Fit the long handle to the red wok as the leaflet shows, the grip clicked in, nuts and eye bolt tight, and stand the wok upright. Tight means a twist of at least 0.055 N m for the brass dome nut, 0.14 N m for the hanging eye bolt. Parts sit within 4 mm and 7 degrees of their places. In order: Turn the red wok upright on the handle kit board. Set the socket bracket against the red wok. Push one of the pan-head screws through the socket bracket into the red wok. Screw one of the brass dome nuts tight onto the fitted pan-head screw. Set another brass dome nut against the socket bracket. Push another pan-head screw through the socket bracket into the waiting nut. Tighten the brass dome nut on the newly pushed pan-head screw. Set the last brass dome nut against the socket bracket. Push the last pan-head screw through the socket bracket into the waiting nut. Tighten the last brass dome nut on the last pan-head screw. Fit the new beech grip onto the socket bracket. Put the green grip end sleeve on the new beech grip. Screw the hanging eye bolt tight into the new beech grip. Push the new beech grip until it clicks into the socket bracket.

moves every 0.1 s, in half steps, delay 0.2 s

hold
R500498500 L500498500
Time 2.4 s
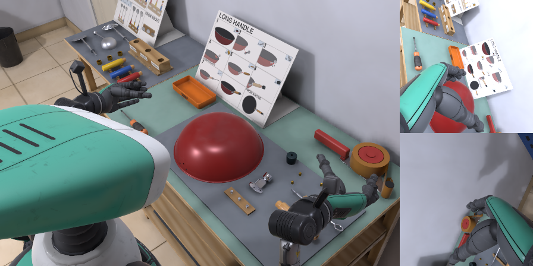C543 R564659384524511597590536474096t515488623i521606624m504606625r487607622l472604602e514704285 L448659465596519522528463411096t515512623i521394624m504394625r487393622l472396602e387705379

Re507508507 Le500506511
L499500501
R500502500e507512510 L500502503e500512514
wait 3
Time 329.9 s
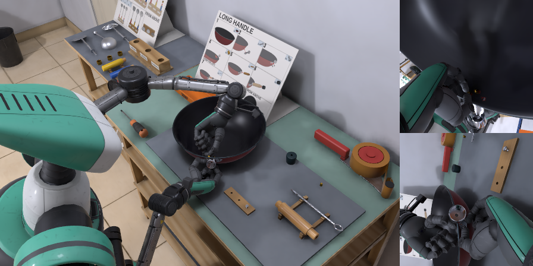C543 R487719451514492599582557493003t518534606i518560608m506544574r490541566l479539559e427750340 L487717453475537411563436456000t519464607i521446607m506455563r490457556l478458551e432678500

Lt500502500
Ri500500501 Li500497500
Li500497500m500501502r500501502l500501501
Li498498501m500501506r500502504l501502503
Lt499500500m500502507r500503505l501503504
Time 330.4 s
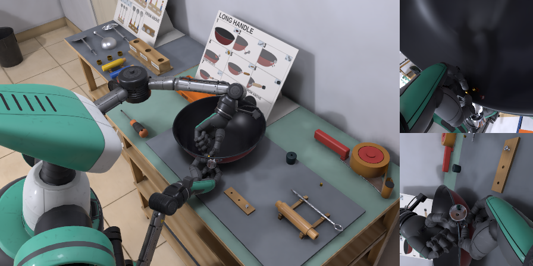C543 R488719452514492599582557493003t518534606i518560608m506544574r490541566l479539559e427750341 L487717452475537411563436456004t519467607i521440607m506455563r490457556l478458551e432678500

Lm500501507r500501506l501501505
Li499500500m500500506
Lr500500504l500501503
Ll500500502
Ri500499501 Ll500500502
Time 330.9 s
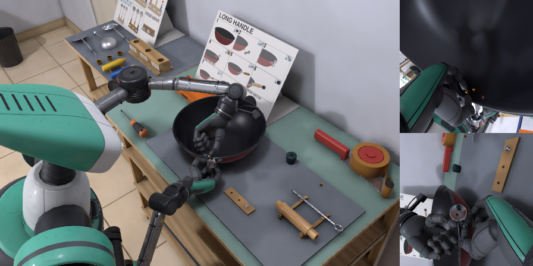C543 R488719452514492599582557493003t518534606i518560608m506544574r490541566l479539559e427750341 L487717452475537411563436456004t518467607i519439608m506456573r490460564l479461558e432678500

Lr500500501
hold
Rt500501500i500497500 Lm500500501
Rt500504500i501494500
R500500500
Ri501494499
Rt500499499i500498498
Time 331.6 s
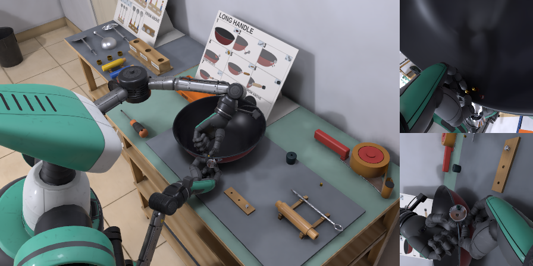C543 R487719452514492599582557493000t518536606i519556609m506544574r490541566l479539559e427750341 L487717452475537411563436456004t518467607i519439608m506456574r490460566l479461559e432678500

Rt500502498i500496497m500500498r500500498l500500499
Rt501503497m500500497r500500497l500500497
Rt501504498m500500497
Rt500503498i500498499m500500497r500500497l500500498
Rm500500497r500500497l500501498
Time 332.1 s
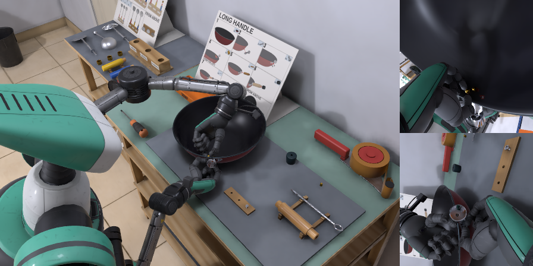C543 R488719452514492599582557493000t518535606i519554608m506544572r490540564l479540557e427750341 L487717452475537411563436456004t518467607i519439608m506456574r490460566l479461559e432678500

Rm500500497
Rt500503499r500501498
hold
hold
L500504503t500496500i500505500
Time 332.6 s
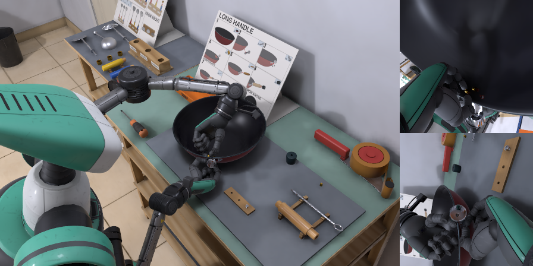C543 R488719452514492599582557493000t517535606i519554608m506544568r490541561l478541555e427750341 L487717452475537411563436456004t518467607i519439608m506456574r490460566l479461559e432678500

L500508503t500495500
L500506503i500505500
Lt500500499i501505500
Lt500502499i500502499
L499500499499504496500t501498497i501504497m500500498r500500499l500500499
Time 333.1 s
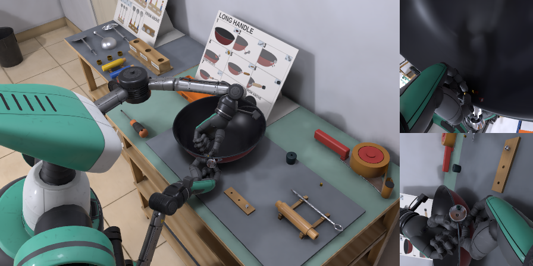C543 R488719452514492599582557493000t517536606i519554608m506544568r490541560l478541555e427750341 L487718453475537411563436456000t517464607i519444609m506456574r490460566l479461559e432678500

L499500499488516464500t501494497i501505496m500500497r500500497l500500497
L500502500481528430500t501493496i501506496m500500497l501500497
L499502501476536413500t501492497i501507497m500500497r500500497
L499502501476538410500m500500497r500500497l501499498e421508544
L501502501476536410500m500500497l500500498
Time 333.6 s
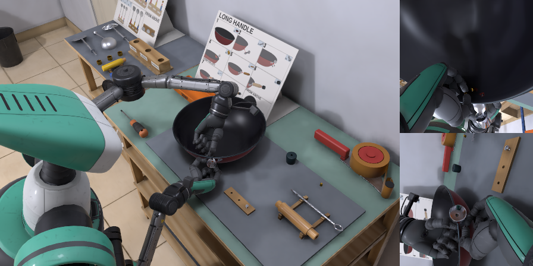C543 R488719452514492599582557493000t517536606i519554608m506544568r490541560l478541555e427750341 L487718453475537411532416456000t518465606i519445608m507456572r490460563l479461557e427679504

L501502501477534414500t501492496m500500497r500500497l500500498
L500500500485522446500m500500497r500500497l500500498
L500500500495508480500
Lm500500497r499499498l500499498
hold
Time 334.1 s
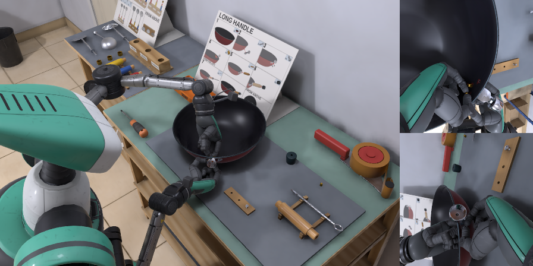C543 R487719452514492599582557493000t517536606i519554608m506544568r490541560l478541555e427751341 L488719453474537411462411474000t518465606i519446608m507456566r491460559l479460553e408683513

hold
Li502507496m500499498r500499499l500499499
L499500499
Lt500494497i500505497
L500498500t500498499i499502499m500501501
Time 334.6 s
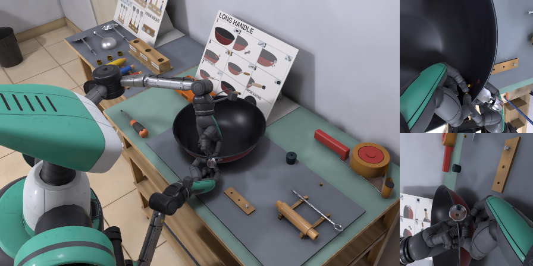C543 R488719452514492599582557493000t517536606i519554608m506544568r490541560l478541555e427751341 L488719453475537411462411474000t518465606i520446608m507456563r490459557l478459552e408683513

L500498500503496509500t500501500i499499500r500501501l500501501
L500498500510482540500t501502500i500498500
L499498499519470573500t501503500i500497500
L499498496524464587500t500503500i499497500e582476464
L500498497526464591500i499495500m500500503r500500502l501500501
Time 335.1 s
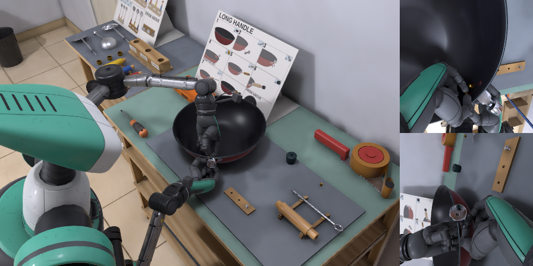C543 R487719452514492599582557493000t517536606i519554608m506544568r490541560l478541555e427751341 L487719453475537410483407467001t518466606i519444608m507456564r490459558l478459552e410682512

L500496497526464591500t499499500m500500506r500500504l500500503
L500498497523466583500m500500506r500501504l500501503
L500496497515480551500m500500506r500502503
R500498500 Lm499500504r500501503l500500502
Ll501500502
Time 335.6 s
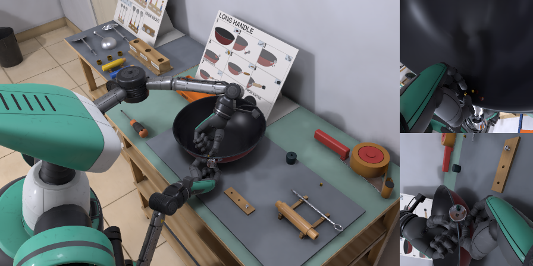C543 R488719452514492599582557493000t517536606i519554608m506544568r490541560l478541555e427750341 L487718453476537410561434456004t517467606i518439608m507457570r490460562l478460555e430679501

Li500501499m500500502
L500500500r500499502l500500502
Lr500499502l500501503
Lt500496500i500505500
hold
Li500505500
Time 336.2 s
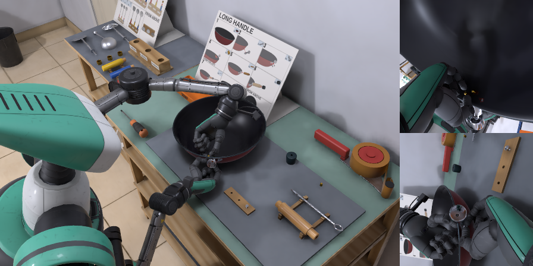C543 R488719452514492599582557493000t517536606i519554608m506544568r490541560l478541555e427750341 L487718453475537411564437456004t517467606i518439608m507457574r490460565l478461559e433679500

Lt500503500i500505500
Lt500501499i500502499l501500499
Lt501497497i501503497m500500498r500500498l501499498
Lt501492496i501504496m500500497r500500497l501500497
Lm500500497r500500497l501500497
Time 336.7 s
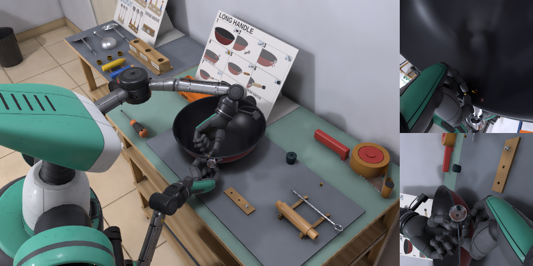C543 R488719452514492599582557493000t517536606i519554608m506544568r490541560l478541555e427750341 L487718453475537411564437456000t517466606i519445608m507457574r490460566l479461560e433679500

Lt501492497i501506497m500500497r500500497l501500497
L500500500m500500497r500500497
Lm500500497r500500497l500500498
Lm500500497r500500497l500500498
L500500500492510477500m500500497l500500498
